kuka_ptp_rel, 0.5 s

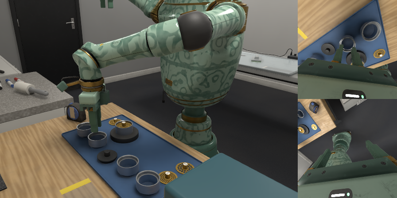R joints 138 48 -92 111 -103 135 -162, 353 -212 415, -1 0 -100, 0 -100 0, 110. L joints 95 37 -106 84 117 -87 42, 535 229 72, 0 0 -100, -50 -86 0, 26. Torso joints 354. Base. Camera 670 907 426, -39 -84 -37, -91 42 0

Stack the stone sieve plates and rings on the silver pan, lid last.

L: PTP_REL {A1 -2.01, A2 -0.71, A3 -0.21, A4 -0.98, A5 -2.30, A6 1.72, A7 -0.41}
L: GRIP(73.1)
